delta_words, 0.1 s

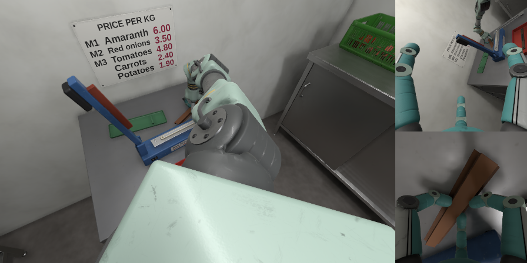R -18 692 722, 0 100 0, 82 0 -57, 30, tips 0 -25 132, 19 12 131, -19 12 131. L -427 250 8, 39 7 92, 83 41 -38, 142, tips 0 82 147, 71 -41 147, -71 -41 147. Base. Head -73 51. Camera 693, 0 77 63, 100 0 0

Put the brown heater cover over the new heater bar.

R right 0 close 15t500504499i498498499m502498499 L right 0 tipaway 0 B500500500
